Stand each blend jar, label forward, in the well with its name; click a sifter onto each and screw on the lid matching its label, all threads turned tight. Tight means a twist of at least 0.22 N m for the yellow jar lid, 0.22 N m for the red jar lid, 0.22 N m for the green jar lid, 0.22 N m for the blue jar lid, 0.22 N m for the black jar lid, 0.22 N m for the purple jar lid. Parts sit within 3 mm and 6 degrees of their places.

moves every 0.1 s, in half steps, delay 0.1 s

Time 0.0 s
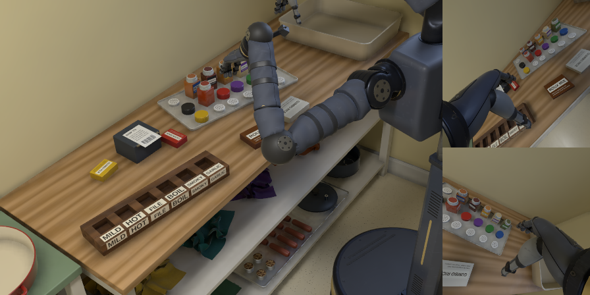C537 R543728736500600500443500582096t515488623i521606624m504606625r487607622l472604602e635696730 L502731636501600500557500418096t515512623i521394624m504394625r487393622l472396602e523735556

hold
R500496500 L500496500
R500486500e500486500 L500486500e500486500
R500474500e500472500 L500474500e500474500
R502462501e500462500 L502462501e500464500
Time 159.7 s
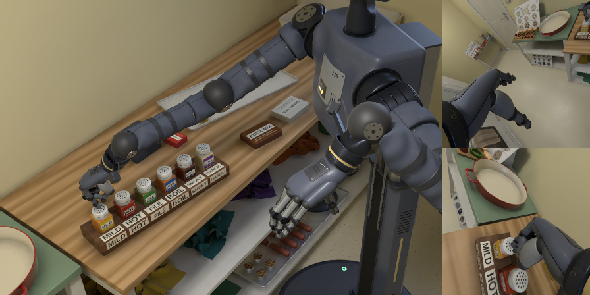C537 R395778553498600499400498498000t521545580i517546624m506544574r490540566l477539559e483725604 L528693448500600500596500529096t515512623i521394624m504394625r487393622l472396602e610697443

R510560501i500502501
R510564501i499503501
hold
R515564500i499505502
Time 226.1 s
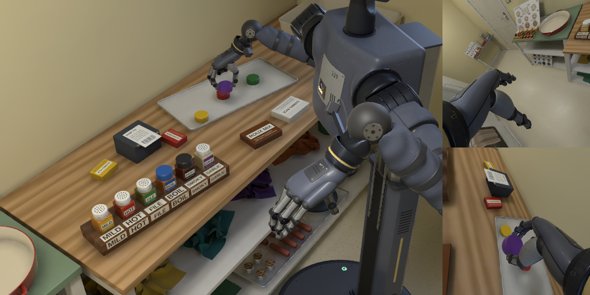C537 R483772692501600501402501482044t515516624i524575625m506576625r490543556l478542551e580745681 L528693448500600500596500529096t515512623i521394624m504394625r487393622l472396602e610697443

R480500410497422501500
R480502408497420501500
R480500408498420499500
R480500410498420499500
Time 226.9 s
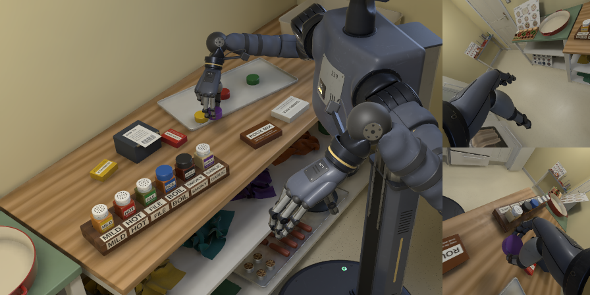C537 R475772652500600500481500402044t515516624i524575625m506576625r490543556l478542551e551736695 L528693448500600500596500529096t515512623i521394624m504394625r487393622l472396602e610697443

R478498409498422499500e380484494
R479500412498422499500e381494473
R481500412500422500500t504530492e384512449
R480498414499426502500e392518435
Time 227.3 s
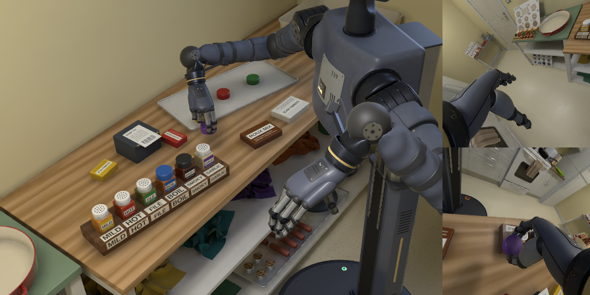C537 R470772632500600501540500408044t515517624i524575625m506576625r490543556l478542551e525735689 L527693448500600500596500529096t515512623i521394624m504394625r487393622l472396602e610697443

R483498419497434501500e404504439
R487498440498452499500e427488459
R492502464500470500500e453484477
R498508485500484500500e478494489
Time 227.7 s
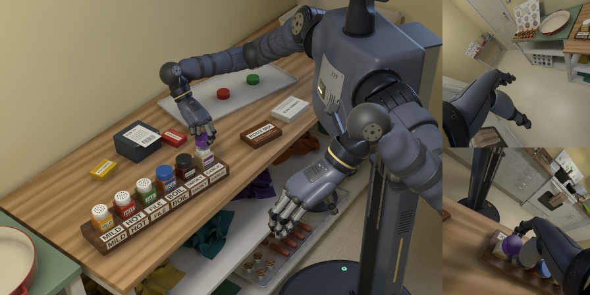C537 R467772619500600500571500430043t516517624i524575625m506576625r490543556l478542551e508734680 L527693447500600500596500529096t515512623i521394624m504394625r487393622l472396602e610697443

R501512498
hold
R500504500
hold
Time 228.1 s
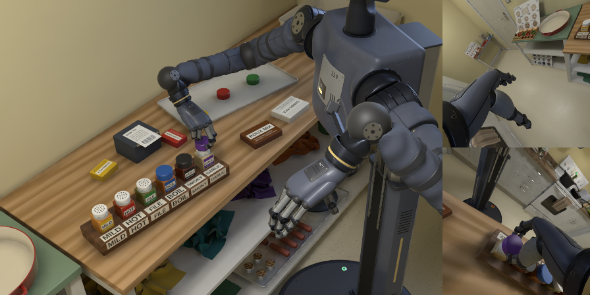C537 R467774618500600500573500432043t516517624i524575625m506576625r490543556l478542551e507735679 L528693448500600500596500529096t515512623i521394624m504394625r487393622l472396602e610697443

hold
hold
R497506501
R496514501
R497524501
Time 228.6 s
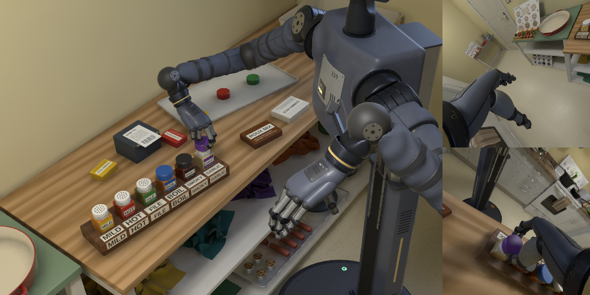C537 R467775618500600500573500432043t516517624i524575625m506576625r490543556l478542551e508735679 L528693448500600500596500529096t515512623i521394624m504394625r487393622l472396602e610697443

R500528500500504500500
R500520500500520500500
R500508500500542500500
R500502500500568500500t501529493
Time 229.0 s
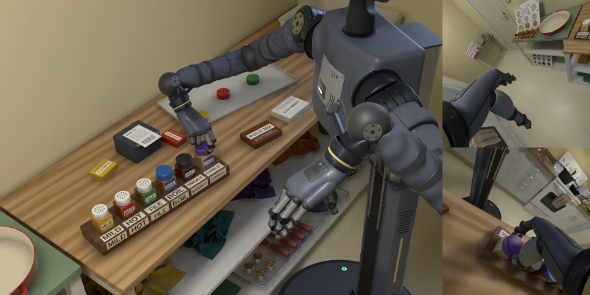C537 R467779618500600500565500424043t516517624i524575625m506576625r490543556l478542551e511736681 L528693447500600500596500529096t515512623i521394624m504394625r487393622l472396602e610697443

R500504500500588500500
R498504499500596500500
R498504499500598500500
R497504501500598500500e573496533
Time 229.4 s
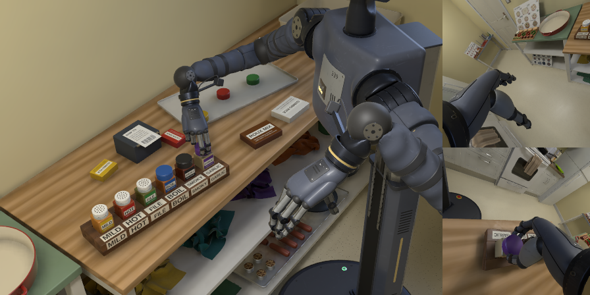C537 R467780618501600501506501400043t515517624i524575625m506576625r490543556l478542551e525734691 L528693448500600500596500529096t515512623i521394624m504394625r487393622l472396602e610697443

R497504501500598500500
R498504499499600502500e568530498
R498504499499600502500e568558471
R497504501500598500500
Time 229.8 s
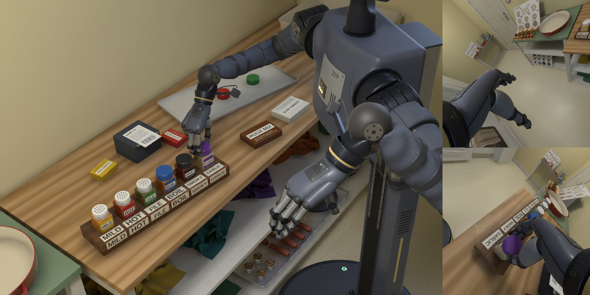C537 R467780618500600500437500422043t514517624i524575625m506576625r490543556l478542551e540740690 L528693448500600500596500529096t515512623i521394624m504394625r487393622l472396602e610697443

R497504501500596500500
R497502501502584501500t504530493
R497502501502564501500
R497502501500536500500
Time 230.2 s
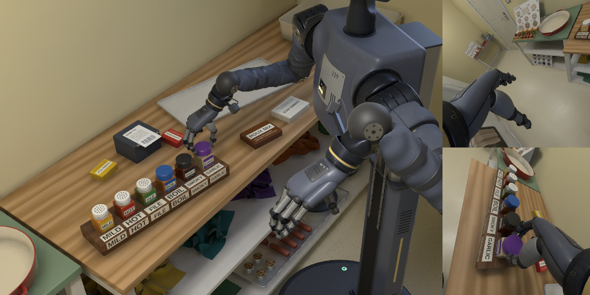C537 R466780618500600500403500476043t514516624i524574625m506576625r490543556l478542551e547755676 L528693447500600500596500529096t515512623i521394624m504394625r487393622l472396602e610697443

R497502501500514500500
hold
hold
Rt503523495i498489498m500490498
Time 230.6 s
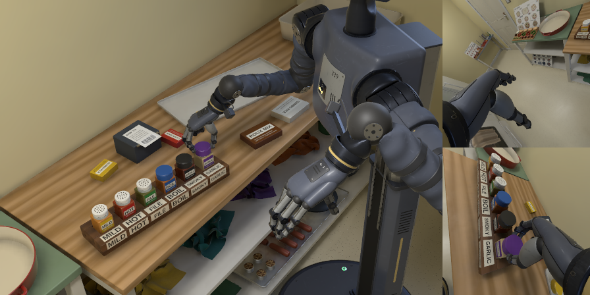C537 R466780618500600499401500487044t515516624i524574625m506575625r490543556l478542551e547756674 L528693448500600500596500529096t515512623i521394624m504394625r487393622l472396602e610697443

R497500501t501508499i499496499m500497499
R497498501t500499500i500501500m500501500
R498498499500496500500t500498500i500502500m500502500
R500498500500480500500t500497500i500503500m500503500
R500498500500458500500t500497500i500504500m500504500
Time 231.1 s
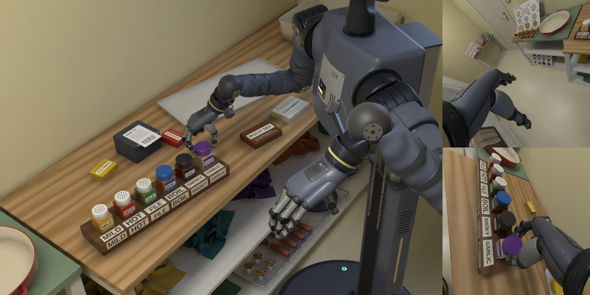C537 R466779618501600500401500484048t515513624i524576625m506577625r490543556l478542551e547755676 L528693448500600500596500529096t515512623i521394624m504394625r487393622l472396602e610697443

R500500500500432500500t500496500i500506500m500505500r500498504l500499504e480446565
R500500500500412500500t500498500r500499504l500499503
R500498500498404499500r500498507l501498506
R500498500498404499500t500501500r500499504l501500503e440424551
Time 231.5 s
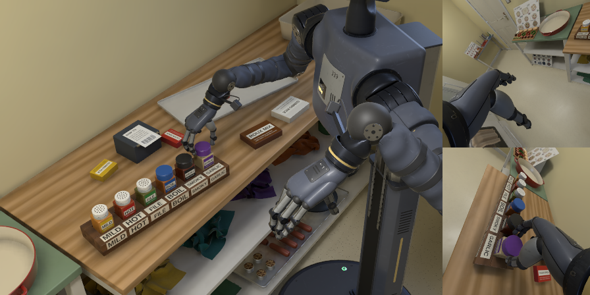C537 R466779618501600501425501434057t515510624i524582625m506582625r490542559l478541554e539739691 L528693448500600500596500529096t515512623i521394624m504394625r487393622l472396602e610697443

R500498500497404501500r500500503l500500503
R500498500497402501500r500500502l500500502e437474499
R500498500498402499500r500500502
R501500498498402499500r500500502
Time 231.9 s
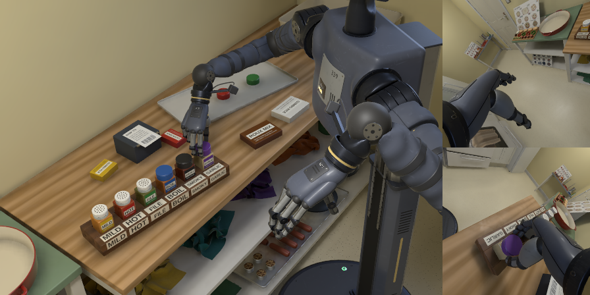C537 R466779618500600501488501401057t515511624i524583625m506582625r490541564l478540558e525733692 L528693448500600500596500529096t515512623i521394624m504394625r487393622l472396602e610697443

R500500500500402500500r500500502l501500501
R500500500500404500500
R500498500500418500500r500499501
R502498501501438498500l500499501
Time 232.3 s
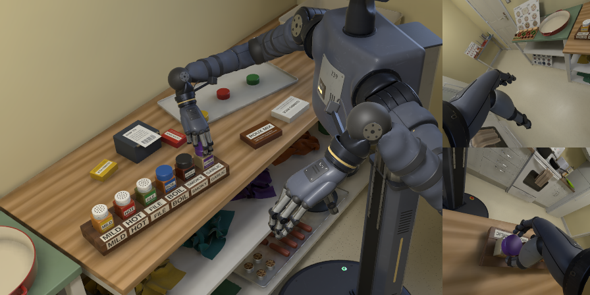C537 R466779618500600500556500417057t515511624i524583625m506583625r490541566l479540559e511734682 L527693448500600500596500529096t515512623i521394624m504394625r487393622l472396602e610697443

R502500501501466498500
hold
hold
hold
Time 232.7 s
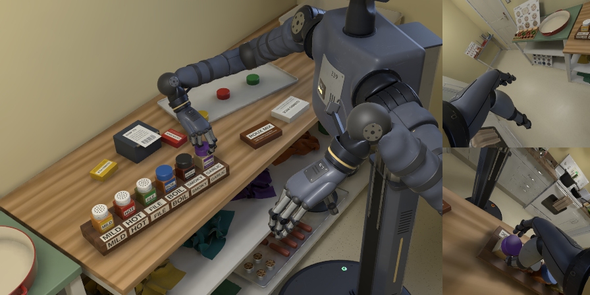C537 R467779618501600500573499432057t515511624i524583625m506583625r490540566l478539560e508735679 L528693447500600500596500529096t515512623i521394624m504394625r487393622l472396602e610697443

Rt500504500i499496500m500496500
R501502498t500505500i499495500m500495500
R500504500t500505500i500495500m500495500
Rt500504500i500495500m500495500
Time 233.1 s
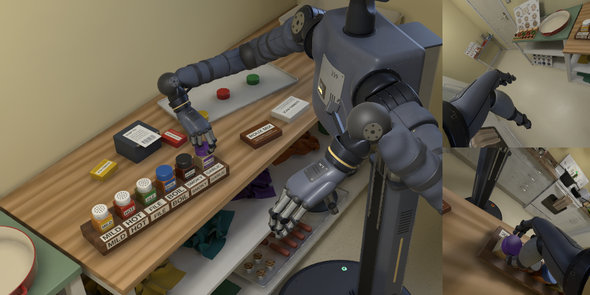C537 R467779618500600500573500431050t515514624i523579625m506579625r490540566l478539560e508735679 L528693447500600500596500529096t515512623i521394624m504394625r487393622l472396602e610697443

R500502500t500499500i500495500m500495500
R500502500t501500500i500499500m500499500
Rt501512499i499496499m500496499r500500499l501501499
R499504502500502500500t502524496i499491499m500492498r500500497l501500497
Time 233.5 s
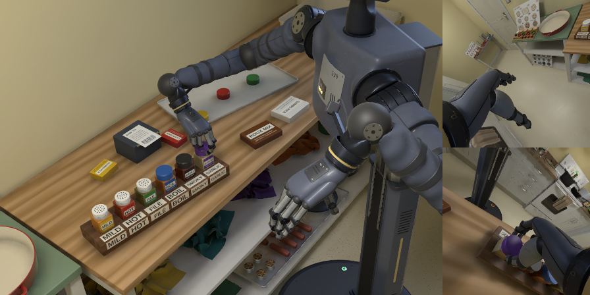C537 R467780618500600500573500431047t515515624i524576625m506576625r490540566l478539560e508735679 L528693447500600500596500529096t515512623i521394624m504394625r487393622l472396602e610697443

R499502502500520500500t502530493i499486497m500488496
R500502500500542500500m500487496r500500497l501500497
R501502498500568500500t502529493i498484497m499485496r500500497l501501497
R500502500499588502500
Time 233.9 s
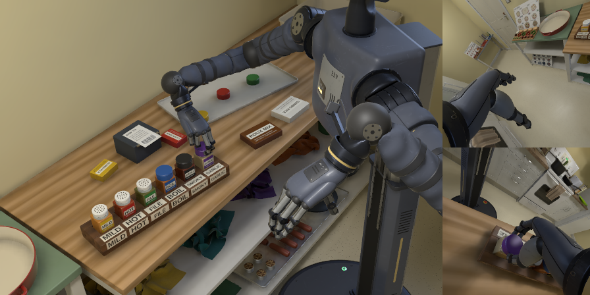C537 R466780618501600500549500413043t515517624i524576625m506575625r490540562l479539556e513734684 L528693448500600500596500529096t515512623i521394624m504394625r487393622l472396602e610697443

R500502500499596502500r500500497l500500498e573492550
R498504499500598500500t503530492m500486496r500501497l500500498
R498504499500600500500
R498502499500598500500r500501497l500501498e564502522
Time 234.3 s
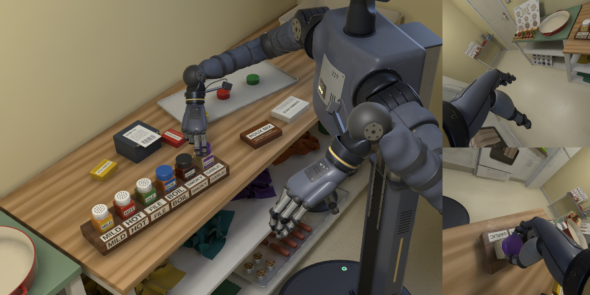C537 R466780618500600500478500403043t514517624i524575625m506575625r490540559l479540553e528732694 L528693448500600500596500529096t515512623i521394624m504394625r487393622l472396602e610697443

R498502499500598500500
R498504499500598500500e565556474
R498504499499598502500r500501499l500501499
R498502499501596503500
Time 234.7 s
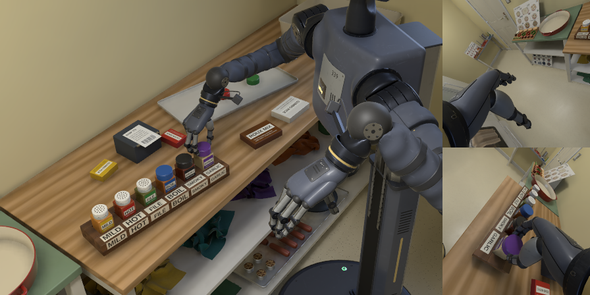C537 R466780618500600500419500442043t514517624i524575625m506575625r490541557l478541552e542742689 L528693448500600500596500529096t515512623i521394624m504394625r487393622l472396602e610697443

R498502499502584501500
R498502499500566500500r499501499
R498502499500536500500
R497502501500512500500
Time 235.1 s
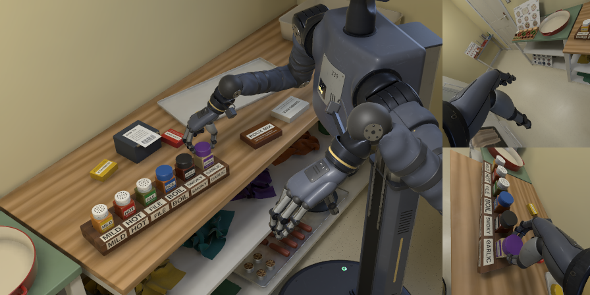C537 R466780618500600500401500486043t514517624i524575625m506575625r490542556l478541551e547754676 L528693447500600500596500529096t515512623i521394624m504394625r487393622l472396602e610697443

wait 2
R498502499
Rt503523495i499489498m500490497r500501500
R498500499t501508499i500496499m500496499r500501500
Rt500499500i500501500m500501500r500499500
R498498499t500498500i500502500m500502500r500499500
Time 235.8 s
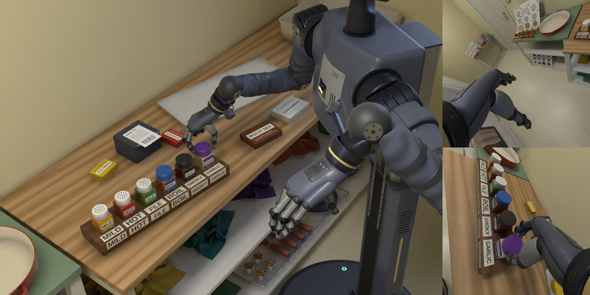C537 R466780619500600500401500487046t514515624i524576625m506575625r490543556l478542551e547755675 L528693448500600500596500529096t515512623i521394624m504394625r487393622l472396602e610697443

R500496500500498500500t500498500i500504500m500504500
R500496500500480500500t500497500i500505500m500504500
R500498500500458500500t501495500i500505500m500505500r500500503l500499501
R500500500500432500500t501497500m500504500r500499504l501498505
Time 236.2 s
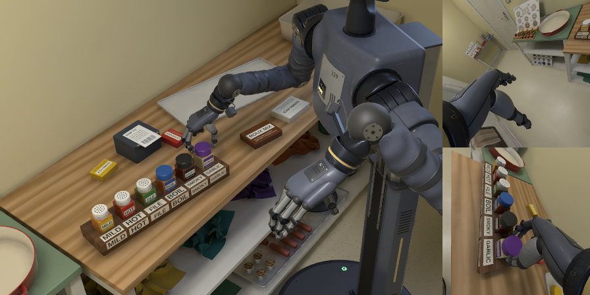C537 R466780618500600500404500471055t514511624i524581625m506580625r490542557l478541551e545751680 L528693447500600501596500529096t515512623i521394624m504394625r487393622l472396602e610697443

R500502500500412500500t501499500r500499507l500499504e459420577
R500500500500404500500t500501500l500499503
R500498500498402499500t500501500r500499504l500500502e439422548
R500498500498404499500r500500502
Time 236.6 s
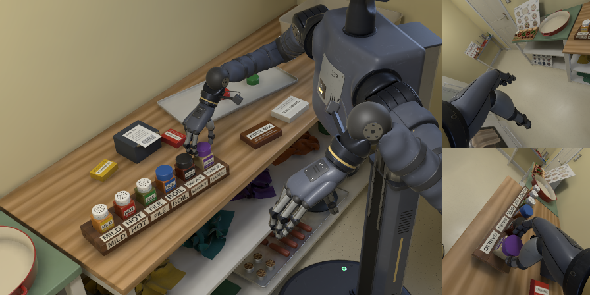C537 R466780618500600501445501416057t515510624i524582625m506583625r490540564l478540556e534733695 L528693448500600500596500529096t515512623i521394624m504394625r487393622l472396602e610697443

R500498500498404499500r500500502l501500502e439478494
R500498500498402499500
R503500499498402499500l500500502
R502500501500402500500l500500502
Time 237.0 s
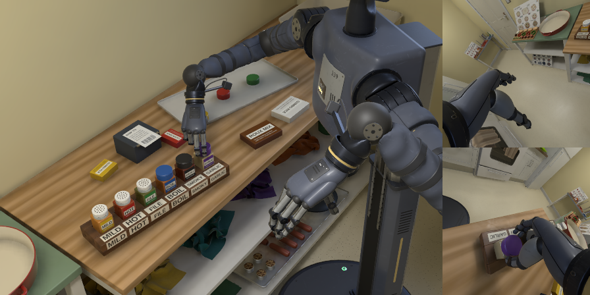C537 R466780618500600500515500401057t515510624i524582625m506583625r490540566l478539558e521732691 L528693448500600500596500529096t515512623i521394624m504394625r487393622l472396602e610697443

R500500500500404500500
R500500500500418500500
R500500500500438500500
R500500500500466500500
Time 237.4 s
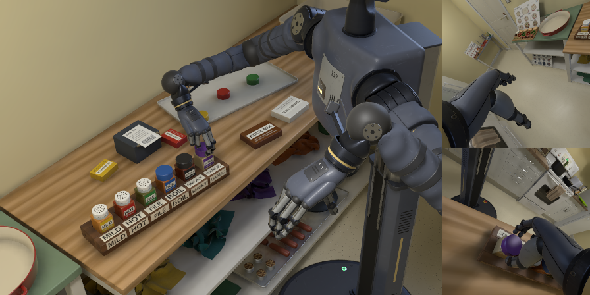C537 R466780618500600499570500428057t515510624i524582625m506583625r490540566l478539559e508734681 L527693447500600500596500529096t515512623i521394624m504394625r487393622l472396602e610697443

hold
hold
hold
R502500501t500504500i499496500m500496500
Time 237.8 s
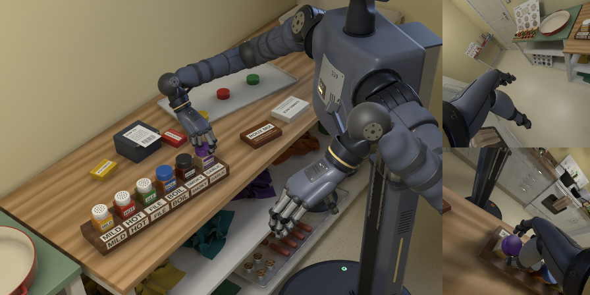C537 R466780618500600500573500431057t515510624i524582625m506583625r490540566l478539559e507734680 L528693448500600500596500529096t515512623i521394624m504394625r487393622l472396602e610697443

R502502501t500505500i499495500m500495500
Rt500505500i500495500
R499504502t500504500i500495500m501495500
Rt500499500i500495500m501495500
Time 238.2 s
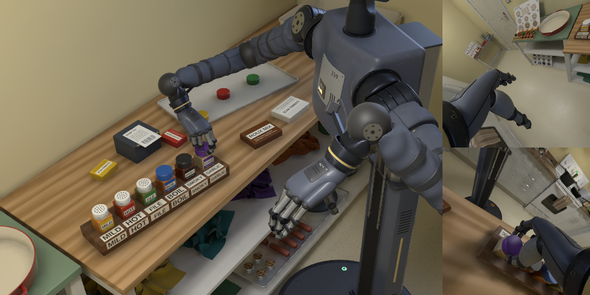C537 R467780619500600500573500431048t515514624i524577625m506577625r490540566l478539559e508734680 L528693448500600500596500529096t515512623i521394624m504394625r487393622l472396602e610697443

Rt501500500i500499500m501500500
R500502500t501512499i500496500m500496499r500500499l501500499
R500504500502502501500t502524496i499492499m499492498r500500497l501500497
R499504502500520500500t502530493i499486497m499487496
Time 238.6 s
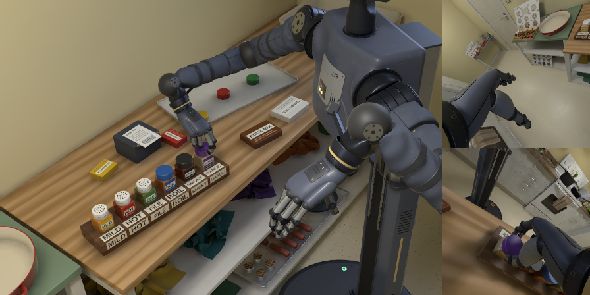C537 R467780619500600500572500431045t515516624i524576626m506576625r490540565l479539558e508734680 L528693447500600500596500529096t515512623i521394624m504394625r487393622l472396602e610697443

R500502500500542500500r500500497
R502502501500568500500t503529493i498484497m500485496r500500497l501500498
R500502500500588500500l501500498
R500504500500596500500r500500497l500500498
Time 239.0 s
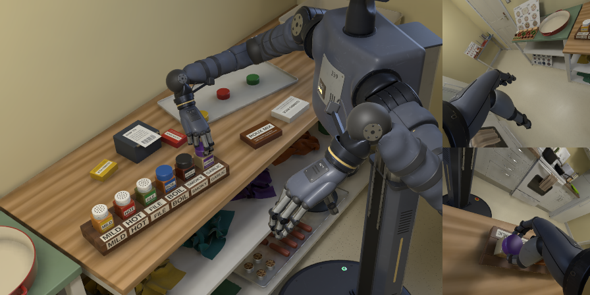C537 R467780618500600500533500405044t514517624i524576625m506576625r490540561l479540555e517732688 L528693448500600500596500529096t515512623i521394624m504394625r487393622l472396602e610697443

R499504502500598500500l500500498e569484547
R499504502500598500500r500501497l500500498
R499504502500598500500e561496527
R500504500500598500500r500501498l500501498
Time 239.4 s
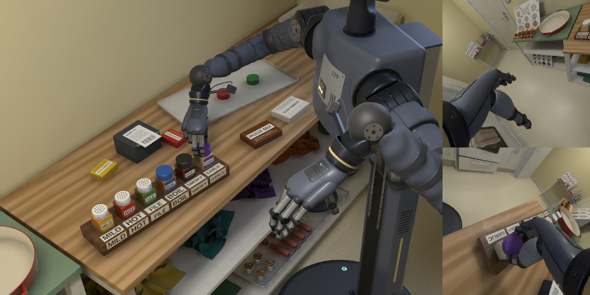C537 R466780619500600501461501408044t515517624i524576625m507575625r490541558l479540553e530730696 L528693447500600501596500529096t515512623i521394624m504394625r487393622l472396602e610697443

R500504500500598500500e563556478
R500504500499600502500
R499504502499598502500t503530492r500501499l500501499
R497502501500584500500
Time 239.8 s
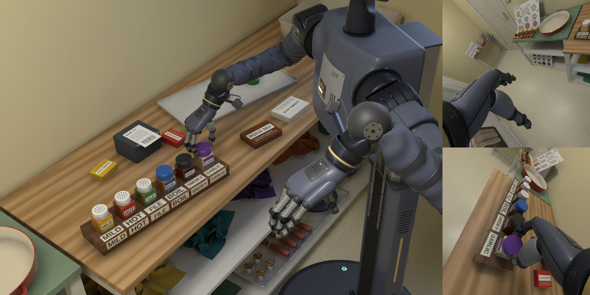C537 R466781619500600499409500458044t515517624i524576625m507575625r490541557l478541551e543745687 L528693448500600500596500529096t515512623i521394624m504394625r487393622l472396602e610697443

R497502501500564500500
R497502501502536501500m499486496r499502499
hold
R499502502500504500500
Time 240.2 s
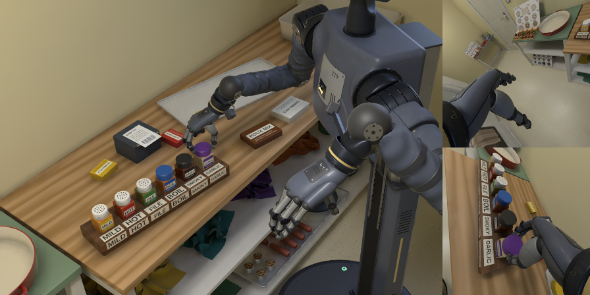C537 R466781619500600500401500486044t515516624i524575625m506575625r490543556l478541551e546753678 L528693447500600500596500529096t515512623i521394624m504394625r487393622l472396602e610697443

R499502502500502500500
hold
Rt502523495i499488498m500490497
R497500501t501508499i500496499m500496499
Rt500499500i500501500m500501500
R500498500t500498500i500502500m500502500
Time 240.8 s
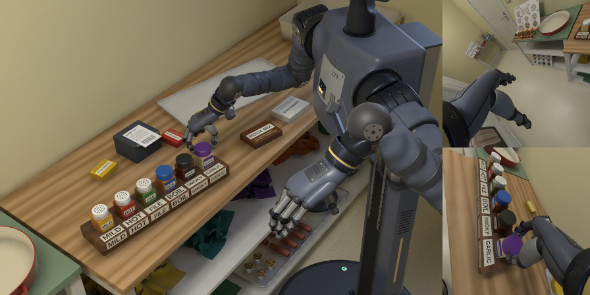C537 R466781619500600500401500487045t515515624i524576625m506575625r490543556l478542551e546753677 L528693447500600500596500529096t515512623i521394624m504394625r487393622l472396602e610697443

R500496500500496500500t500498500i500504500m500504500
R500498500500480500500t500497500i500504500m500504500
R500498500500458500500t500495500i500505500m500505500r500498504l500499504
R500500500500432500500t500497500r500499503l500499503
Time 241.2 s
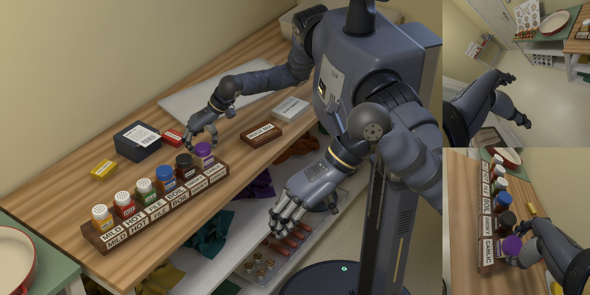C537 R466780619500600500403500476053t515512624i524580625m506580625r490543556l478541551e544749682 L528693447500600500596500529096t515512623i521394624m504394625r487393622l472396602e610697443

R500500500500412500500t500499500r500498507l501498506
R500500500498404499500t500501500r500499504l501500503e445404569
R500498500498402499500r500500504l500500503e438420544
R500498500498402499500r500500502l500500502
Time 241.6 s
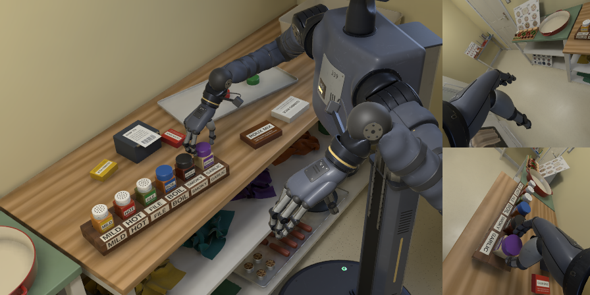C537 R466780619500600501438501422057t515510624i524583625m506582625r490541562l478540557e533730696 L528693448500600500596500529096t515512623i521394624m504394625r487393622l472396602e610697443

R500498500498404499500r500500502e442482490
R500498500498404499500r500500502
R503500499498402499500r500500502l501500501
R501500498500400500500r500499501
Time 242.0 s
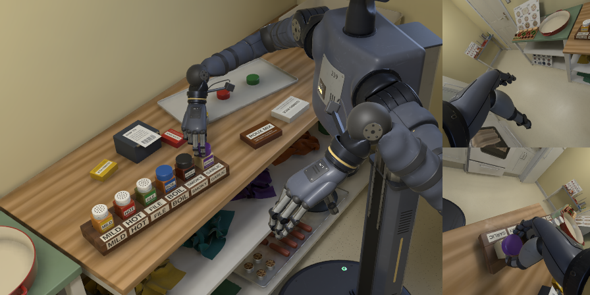C537 R467780619500600500506500400057t515511624i524583625m506583625r490541565l478540558e520730692 L528693448500600500596500529096t515512623i521394624m504394625r487393622l472396602e610697443

R501500498500404500500r500499501
R501498498501418498500
R500498500501438498500
R500500500500466500500l500499501
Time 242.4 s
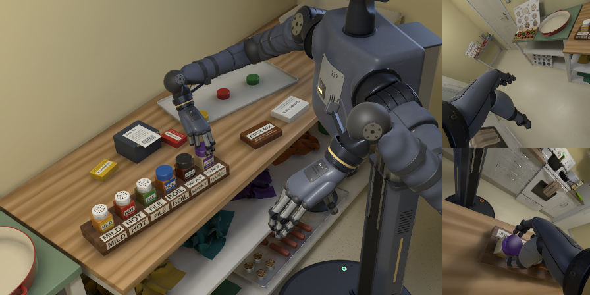C537 R467780618500600500566500425057t515511624i524583625m506583625r490540566l479540559e508733681 L527693447500600500596500529096t515512623i521394624m504394625r487393622l472396602e610697443

R502500501
hold
hold
R500502500500500500500t500504500i500496500m500496500
